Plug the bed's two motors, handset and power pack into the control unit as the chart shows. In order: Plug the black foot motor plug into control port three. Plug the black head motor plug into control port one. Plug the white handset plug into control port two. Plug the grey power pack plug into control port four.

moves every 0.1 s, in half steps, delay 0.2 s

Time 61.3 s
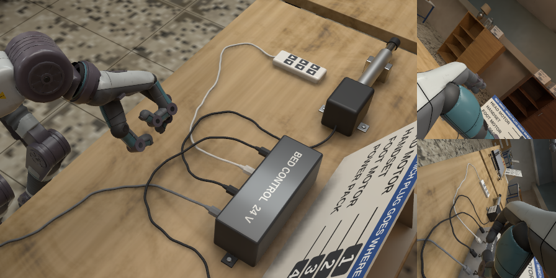C548 R489667408549582470556497583006t524539633i526577636m509555593e352636347 L511607496523522405403503477119t521513652i530370654m506370654e491678619

hold
hold
hold
hold
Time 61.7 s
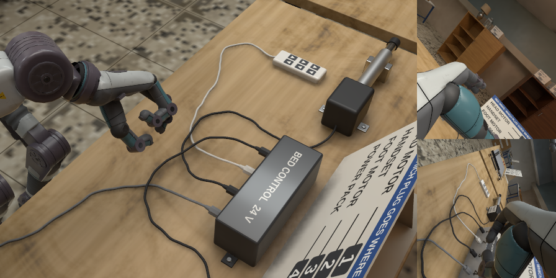C548 R489667408549582470556497583006t524539633i526577636m509555593e352635347 L511607496523522405403503477119t521513652i530370654m506370654e491678619

done
